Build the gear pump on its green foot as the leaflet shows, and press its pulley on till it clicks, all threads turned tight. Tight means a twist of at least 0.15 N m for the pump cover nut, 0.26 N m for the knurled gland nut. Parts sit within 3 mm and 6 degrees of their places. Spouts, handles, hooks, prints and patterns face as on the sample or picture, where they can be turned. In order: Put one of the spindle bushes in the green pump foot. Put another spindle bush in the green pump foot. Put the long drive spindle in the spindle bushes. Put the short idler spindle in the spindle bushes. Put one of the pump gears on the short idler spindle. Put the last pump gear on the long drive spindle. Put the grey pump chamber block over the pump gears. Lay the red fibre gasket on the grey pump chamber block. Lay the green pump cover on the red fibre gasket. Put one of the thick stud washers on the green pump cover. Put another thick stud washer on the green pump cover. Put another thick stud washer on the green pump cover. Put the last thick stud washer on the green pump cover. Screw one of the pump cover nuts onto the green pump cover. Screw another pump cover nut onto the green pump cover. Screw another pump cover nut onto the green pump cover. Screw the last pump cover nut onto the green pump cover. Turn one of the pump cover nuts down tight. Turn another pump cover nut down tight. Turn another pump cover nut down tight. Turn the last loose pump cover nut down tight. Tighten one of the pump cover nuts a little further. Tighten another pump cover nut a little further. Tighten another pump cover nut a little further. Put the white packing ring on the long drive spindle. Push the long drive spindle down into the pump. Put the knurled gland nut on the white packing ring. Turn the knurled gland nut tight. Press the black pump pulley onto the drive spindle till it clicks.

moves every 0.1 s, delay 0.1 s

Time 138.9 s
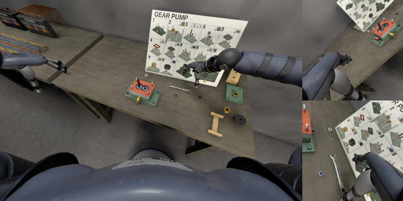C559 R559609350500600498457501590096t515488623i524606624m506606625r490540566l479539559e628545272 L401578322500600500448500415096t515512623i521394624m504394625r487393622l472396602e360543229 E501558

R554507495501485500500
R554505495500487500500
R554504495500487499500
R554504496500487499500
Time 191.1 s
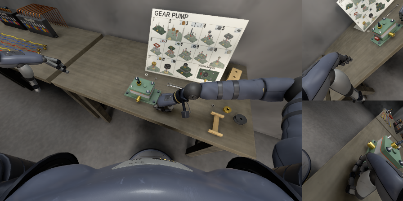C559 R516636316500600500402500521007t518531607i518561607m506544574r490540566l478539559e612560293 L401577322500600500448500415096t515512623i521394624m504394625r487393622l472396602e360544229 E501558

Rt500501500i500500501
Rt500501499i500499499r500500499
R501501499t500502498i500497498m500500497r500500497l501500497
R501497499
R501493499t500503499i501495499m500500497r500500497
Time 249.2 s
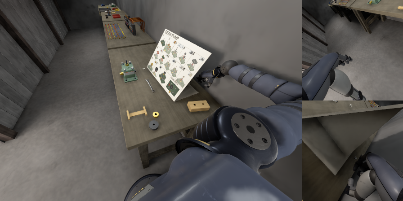C548 R591618393523596513446502584013t518528607i518567608m506544574r490540566l478539560e616560292 L365580228500600500521500402096t515512623i521394624m504394625r487393622l472396602e399548132 E458548

R501502510502499500500
R501504521504498499500
R500506530504497498500
R498509534504496498500
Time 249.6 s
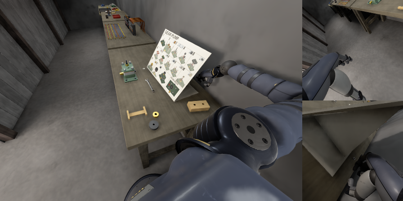C548 R591620401524595517444499583013t518528607i518567608m506544574r490540566l478539560e614559298 L365580228500600500521500402096t515512623i521394624m504394625r487393622l472396602e399548132 E458548

R496511535504495498500
R494513535504495498500
R492514534503494498500
R490515532502493497500
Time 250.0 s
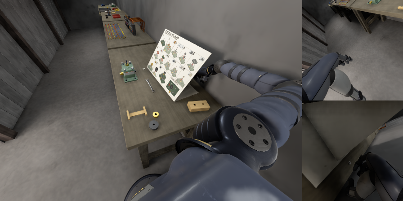C548 R589625414525594523439497579013t518528607i518567608m506544574r490540566l478539560e607558312 L365580228500600500521500402096t515512623i521394624m504394625r487393622l472396602e399548132 E458548

R489515530502493495500
R488515528503492494500
R490514523503493496500
R493511516502495498500
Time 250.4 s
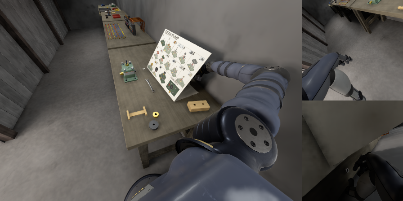C548 R585631427528591529430499571013t518528607i518567608m506544574r490540566l478539560e596554327 L365580228500600500521500402096t515512623i521394624m504394625r487393622l472396602e399548132 E458548

R496506508
hold
R500500499500500500500
hold
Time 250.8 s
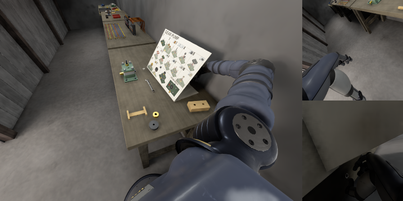C548 R583634430529591531428499569013t518528607i518567608m506544574r490540566l478539560e593553330 L365580228500600500521500402096t515512623i521394624m504394625r487393622l472396602e399548132 E458548

hold
R500504500500498500500
R500507500500496500500
R501509501
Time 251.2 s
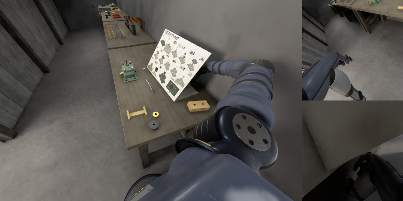C548 R583635430528591531426500567013t518528607i518567608m506544574r490540566l478539560e592554331 L365580228500600500521500402096t515512623i521394624m504394625r487393622l472396602e399548132 E458548

R500511501500498500500
R500510500
R500508500
R500504500
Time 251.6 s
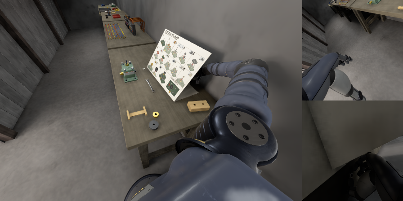C548 R583639431527591532425499566012t518528606i518566607m506544574r490540566l478539560e590555333 L365580228500600500521500402096t515512623i521394624m504394625r487393622l472396602e399548132 E458548

hold
Rt500499500
Rt499499500
Rt500504500i500496500
R500502499
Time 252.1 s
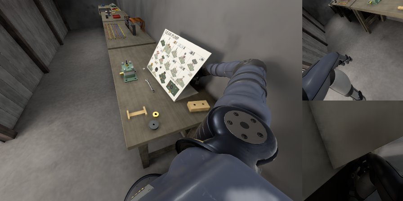C548 R583639431527591532424499566013t517527606i518566607m506544574r490540566l478539560e590555333 L365580228500600500521500402096t515512623i521394624m504394625r487393622l472396602e399548132 E458548

Ri500496500
Rt500503500i500496500
Ri500496500
Rt500502500i500496500
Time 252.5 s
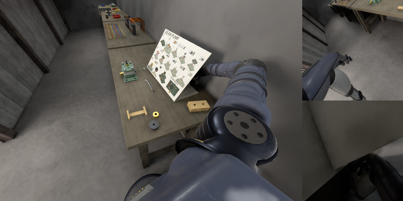C548 R583639431527591532425499566006t517532606i518562607m506544574r490540566l478539560e590555333 L365580228500600500521500402096t515512623i521394624m504394625r487393622l472396602e399548132 E458548

Rt500502500i500496501
Rt500503500i500496501
Rt500499500i500500501
Rt500501499i500498499m500500499r500500499l500500499
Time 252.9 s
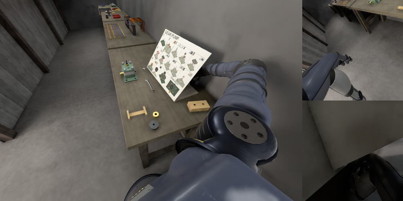C548 R583639431527591532425499566002t517534607i518559608m506544574r490540566l478539560e590555333 L365581228500600500521500402096t515512623i521394624m504394625r487393622l472396602e399548133 E458548

Rt501504497i501496497m501500497r500500497l501500497
Rt501506497i501494497
R501501499m500500497r500500497l501501497
R501497499i501494498m500500497r500500497l501500497
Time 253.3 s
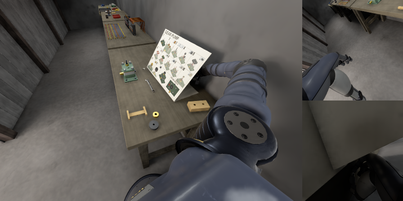C548 R583639431527591532425499566002t518534605i518559607m507544571r490540563l479539557e590555333 L365580228500600500521500402096t515512623i521394624m504394625r487393622l472396602e399548132 E458548

R501493499t500506498m500500497r500500497l500500498
R500489500t500504499i501496498m500500497r500500497l500500498
R500488500t500502499i501497499m500500497r500500497l500500498
R500492499m500500497r500501498l500501498
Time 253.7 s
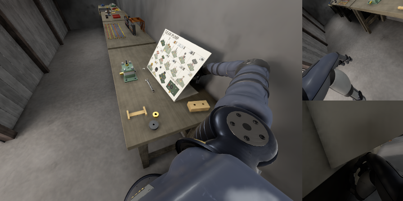C548 R583636430527591532424499566002t517534606i519559607m507544567r490540560l479540554e592554331 L365580228500600500521500402096t515512623i521394624m504394625r487393622l472396602e399548132 E458548

hold
Rt500503499i500497499r499502500l500501500
hold
R500499500
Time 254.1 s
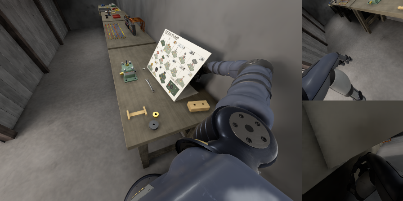C548 R583635430527591532424500566002t517534606i519558608m507544565r490541558l479541553e592554331 L365580228500600500521500402096t515512623i521394624m504394625r487393622l472396602e399548132 E458548

R502494496500502500500
R504489491500504500500
R507484484501507502500
R510479479501509504500
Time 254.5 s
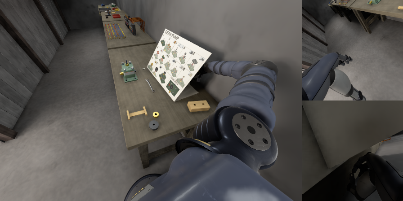C548 R584631428528591531427499569002t517534606i518558608m507544565r490542559l478541553e599555324 L365580228500600500521500402096t515512623i521394624m504394625r487393622l472396602e399548132 E458548

R513477471500509505500e529500463
R513478464500510505500t501504498i501496498m500500501
R511482459499509504500m500501500
R507487456498508503500t501505498i501495498m500501499r500501499l500500499
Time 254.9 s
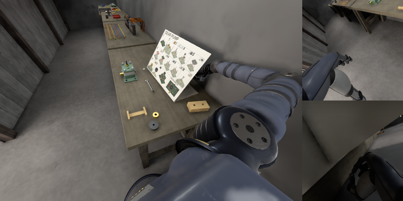C548 R590622412526593527439494579002t518534606i519558608m507544565r490542559l478541553e611556307 L365581228500600500521500402096t515512623i521394624m504394625r487393622l472396602e399548132 E458548

R502494454495506503500t501506497i501494497m500501498r500501498l500501498
R498500454493505503500t501507497
R494504455492503504500t501508496i501493496m500500499r500501498
R489505455491502504500m500500499
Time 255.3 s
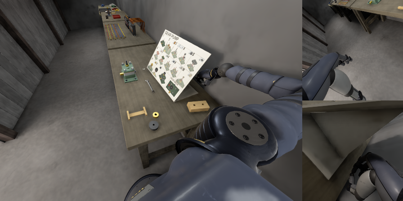C548 R589621392523596518446498584002t518534607i519558608m507545564r490543556l478542551e617554291 L365581228500600500521500402096t515512623i521394624m504394625r487393622l472396602e399548132 E458548

R485505456491501504500e506497476
R482504458491500503500e505498479
R477503460491498503500e503496481
R474502461492497504500e502496484
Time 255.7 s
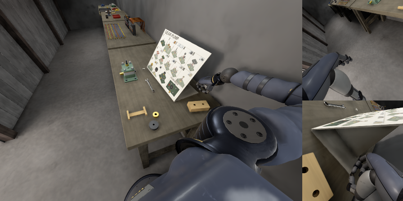C548 R583622375519598507446505584002t518534607i519558608m507545563r490543556l478542551e619551281 L365581228500600500521500402096t515512623i521394624m504394625r487393622l472396602e399548132 E458548

R470502465493498504500e502497488
R466501468495498505500e500498493
R463501471497497505500e501501493
R462501471498497505500t500506497i501494497
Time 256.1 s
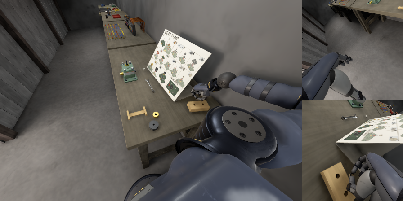C548 R566622358512599499442508581002t518534607i519558608m507545563r490543556l478542551e619550277 L365580228500600500521500402096t515512623i521394624m504394625r487393622l472396602e399548132 E458548

R462500472499497506500t500504498i501496498
R463500473500497506500t500503499i500497498m500500501r500500501l501500501e500506494 Le500500499
R467500475501498506500m500499502r500499502l501499501e500508494
R471500479501498505500l501499502e500507497
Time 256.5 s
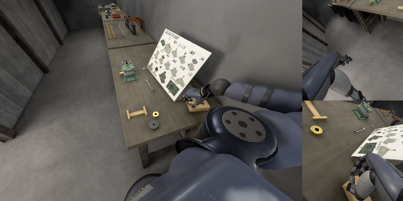C548 R550623346504600500438503579002t518534607i518558608m507545564r490543557l478541552e619553274 L365580228500600500521500402096t515512623i521394624m504394625r487393622l472396602e399548132 E458548

R477500483500498504500t500504498m500500502e500508498
R483500488500498503500
R491500493
hold
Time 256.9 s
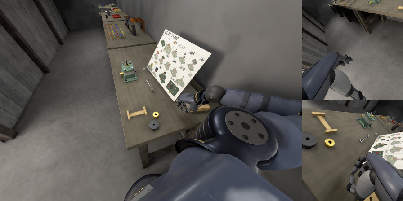C548 R543623341500600500436500577002t518534607i518558608m507545566r490542558l479541553e619556274 L365581228500600500521500402096t515512623i521394624m504394625r487393622l472396602e399548132 E458548

hold
hold
hold
R500511500
R500522500
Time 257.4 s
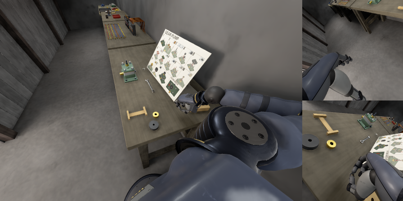C548 R543623341500600500436500577002t518534607i518558608m507545566r490542558l479541553e619556274 L365581228500600500521500402096t515512623i521394624m504394625r487393622l472396602e399548132 E458548

R500529500
R500530501e498516506
R500525500
R500518500
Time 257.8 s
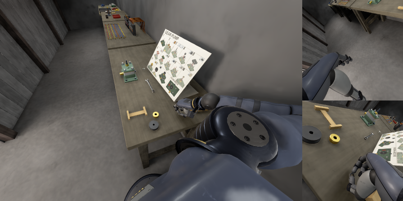C548 R543636341500600500436500577002t518534607i518558608m507545566r490542558l479541553e619561277 L365581228500600500521500402096t515512623i521394624m504394625r487393622l472396602e399548132 E458548

R500509500
hold
hold
Rt500502499i500498499
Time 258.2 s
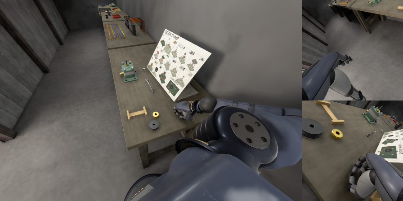C548 R543639341500600500436500577002t517534607i518558608m507545566r490542558l479541553e619562278 L365581228500600500521500402096t515512623i521394624m504394625r487393622l472396602e399548132 E458548

Rt500500499i500499500
Rt500498500i500502500
Rt500497500i500503500
Rt500496501i499506500m500500501r500500501l500500501
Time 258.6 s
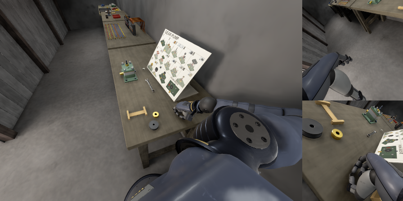C548 R543639341500600500436500577004t517533606i518559608m507545566r490542558l479541553e619562278 L365581228500600500521500402096t515512623i521394624m504394625r487393622l472396602e399548132 E458548

Rt500498500m500499505r500499504l500498503
Rt500499500m500500505r500499505
Rm500500505r500499504l501498503
R500501500m500500504r500499503l501499502
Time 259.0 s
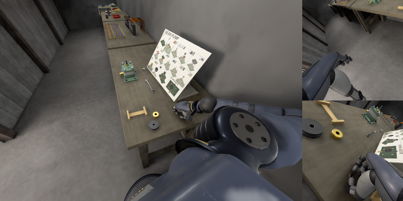C548 R543639341500600500436500577009t517530606i518564608m507544570r490541562l478539556e619562278 L365581228500600500521500402096t515512623i521394624m504394625r487393622l472396602e399548132 E458548

R500503500r500500502
R500504500r500500502l500500501
R500503500
R500502500l500501501
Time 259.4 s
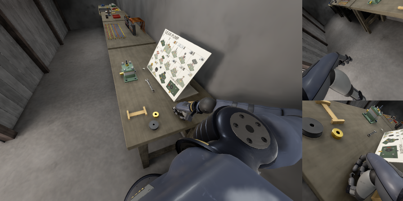C548 R542640341500600500436500577009t517530606i518564607m507544574r490541565l479538558e618563278 L365581228500600500521500402096t515512623i521394624m504394625r487393622l472396602e399548132 E458548

hold
Rl500501501
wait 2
Rt500505500i500496501
hold
Ri500495500
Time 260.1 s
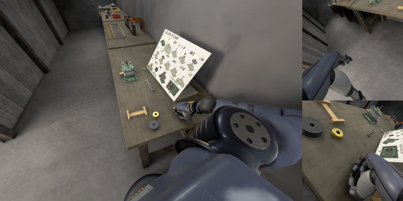C548 R542640341500600501436499577004t517533606i518561608m507544574r490541566l478539559e618563278 L365581228500600500521500402096t515512623i521394624m504394625r487393622l472396602e399548132 E458548

R501502500i500495500
Rt500497500i500499500
Rt500500499i500498499r500500499
Rt501504498i501496498m500500497r500500497l501500497
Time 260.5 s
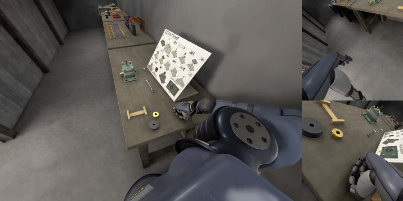C548 R542640341500600501436499577004t517533606i518560608m507544574r490541566l478539559e618563278 L365581228500600500521500402096t515512623i521394624m504394625r487393622l472396602e399548132 E458548

Rt501506497i501495498
R501500500m500500497r500500497
R501497500t501506498i501494498m500500497r500500497l501500498
R500493500m500500497l501500498
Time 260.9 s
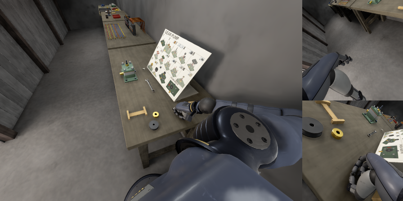C548 R543640341500600500436500577002t518534605i518559607m507544570r490540562l479539556e618562278 L365581228500600500521500402096t515512623i521394624m504394625r487393622l472396602e399548132 E458548

R500489499i501493497m500500497r500500497l500500498
R500484499t500507497m500500497l500500498
R500480500m500500497r500501497l500500498e501493495
R500478500
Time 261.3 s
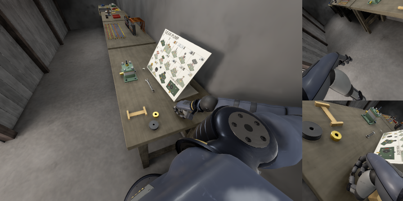C548 R543634341500600500436500577002t518534606i518558608m507544566r490540559l479539553e619559276 L365581228500600500521500402096t515512623i521394624m504394625r487393622l472396602e399548132 E458548

R500477500m500501497l500501499
R500479500r499501498l500501499
R500484500
R500491500
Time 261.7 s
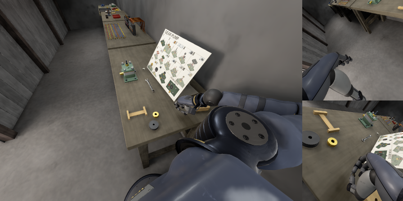C548 R543625341500600500436500577002t517534606i518558608m507545563r490542557l479540552e619555275 L365580228500600500521500402096t515512623i521394624m504394625r487393622l472396602e399548132 E458548

R500496500r500501499l500501499
hold
hold
hold
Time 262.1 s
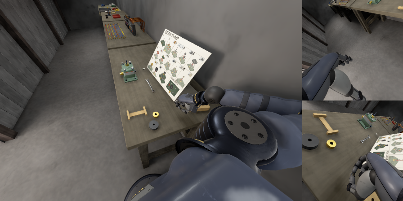C548 R543623341500600500436500577003t517534606i518558608m507545563r490543556l478541551e619554274 L365580228500600500521500402096t515512623i521394624m504394625r487393622l472396602e399548132 E458548

B500500502
B500500508
B501500517
B501500526
R499500500 B501500534
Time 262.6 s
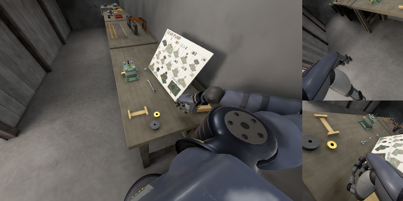C548 R543623341500600500436500577003t517534606i518558608m507545563r490543556l478541551e619554276 L365580228500600500521500402096t515512623i521394624m504394625r487393622l472396602e400548131 E458548

L500500499 B501500542
R499500500 B502500549
L500500499 B502500556
B502500562
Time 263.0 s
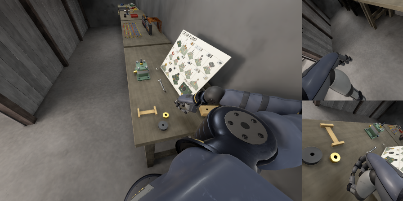C548 R542623341500600500436500577003t517534606i518558608m507545563r490543556l478541551e618555278 L365580227500600500521500402096t515512623i521394624m504394625r487393622l472396602e401548130 E458548

R499500500 B502500568
L500500499 B503500572
B503500576
L500500499 B503500579
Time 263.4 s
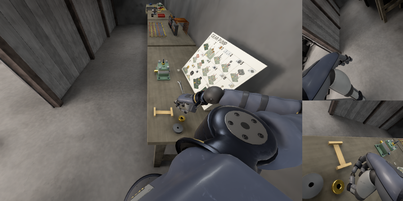C548 R542623341500600500436500577003t517534606i518558608m507545563r490543556l478541551e619555275 L365581227500600500521500402096t515512623i521394624m504394625r487393622l472396602e399548132 E458548

B502500582
B503500583
B503500583
B503500582
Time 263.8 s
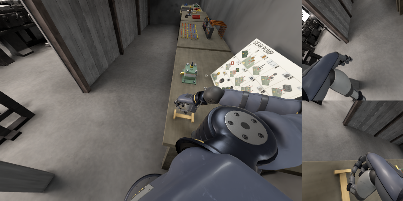C548 R542623341500600500436500577002t517534606i518558608m507545563r490543556l478541551e619555275 L365580227500600500521500402096t515512623i521394624m504394625r487393622l472396602e399548132 E458548

B502500581
B503500578
B503500574
B503500569
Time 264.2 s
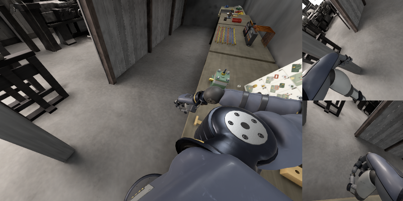C548 R542623341500600500436500577002t517534606i518558608m507545563r490543556l478541551e619555275 L365580227500600500521500402096t515512623i521394624m504394625r487393622l472396602e399548132 E458548

L500500501 B502500565
B502500559
B502500552
B502500544
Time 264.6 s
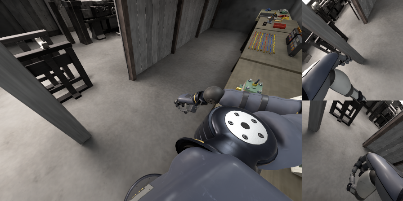C548 R542623341500600500436500577002t517534606i518558608m507545563r490543556l478541551e619555275 L365580227500600500521500402096t515512623i521394624m504394625r487393622l472396602e399548132 E458548

R501500500 L500500501 B501500537
B501500529
B501500520
L500500501 B500500511
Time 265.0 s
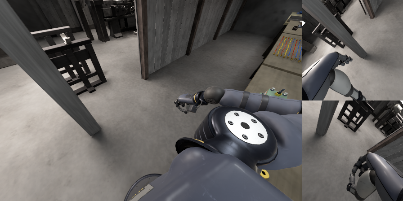C548 R542623341500600500436500577002t517534606i518558608m507545563r490543556l478541551e619555276 L365581227500600500521500402096t515512623i521394624m504394625r487393622l472396602e400548132 E458548

R501500500 L500500502 B500500503
B502500496
B506500491
B510500485
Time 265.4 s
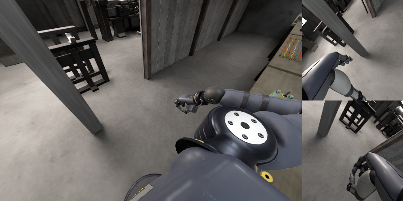C548 R542623341500600500436499577002t517534606i518558608m507545563r490543556l478541551e619555275 L365580228500600500521500402096t515512623i521394624m504394625r487393622l472396602e399548133 E458548

B513500480
B516500475
L500500501 B519500471
R501500500 B523499466
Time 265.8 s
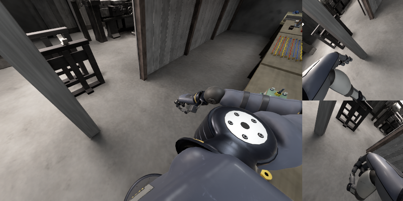C548 R543623341500600500436500577002t517534606i518558608m507545563r490543556l478541551e619554274 L365581228500600500521500402096t515512623i521394624m504394625r487393622l472396602e397548135 E458548

B526499461
B529499458
B531499454
L500500501 B534499448
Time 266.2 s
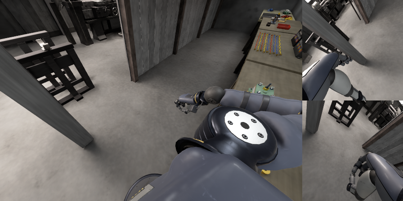C548 R543623341500600500436500577002t517534606i518558608m507545563r490543556l478541551e620554274 L365581228500600500521500402096t515512623i521394624m504394625r487393622l472396602e399548133 E458548

B537498444
B540498440
B542498437
R500501501500501500500 L500500502 B545497434
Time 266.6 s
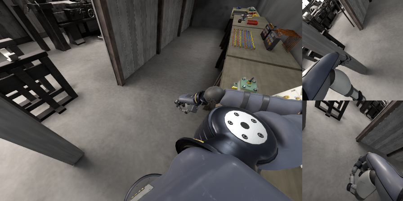C548 R543623341500600500436500577002t517534606i518558608m507545563r490543556l478541551e619554274 L365581228500600500521500402096t515512623i521394624m504394625r487393622l472396602e395548137 E458548

R501500500 B547497429
B548497427
B550496426
B552496422
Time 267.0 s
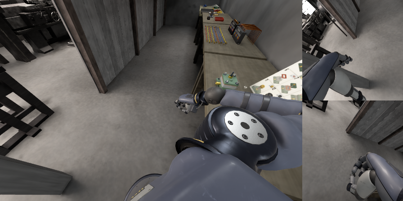C548 R543623341500600501437499578002t517534606i518558608m507545563r490543556l478541551e620555274 L366581228500600500521500402096t515512623i521394624m504394625r487393622l472396602e399548133 E458548

B554496421
B554496420
B555495418
B556495416
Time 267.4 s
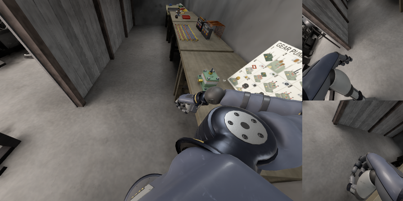C548 R543623341500600500437500578002t517534606i518558608m507545563r490543556l478541551e620554272 L366581228500600500521500402096t515512623i521394624m504394625r487393622l472396602e394548139 E458548

B557495416
B558495416
B558495415
B558495415
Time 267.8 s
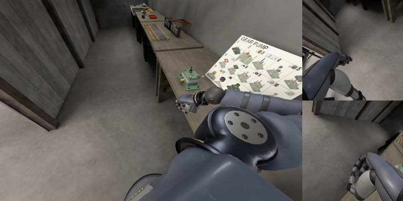C548 R543623341500600501437499578002t517534606i518558608m507545563r490543556l478541551e619554273 L366581228500600500521500402096t515512623i521394624m504394625r487393622l472396602e394548139 E458548

B557495415
B557495416
B556495417
B556495418
